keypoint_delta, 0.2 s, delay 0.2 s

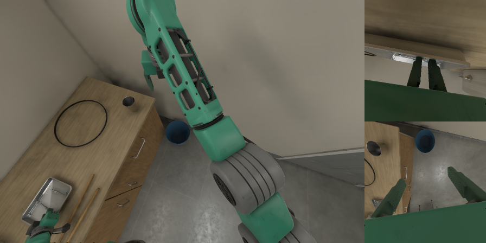R -61 391 301, 0 100 0, 100 0 8, 104. L -678 738 -202, -64 67 38, -51 0 -86, 16. Base. Camera 1552, 0 93 36, 100 0 0

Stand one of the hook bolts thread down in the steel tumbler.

R500500500 L500504500508499514492499487
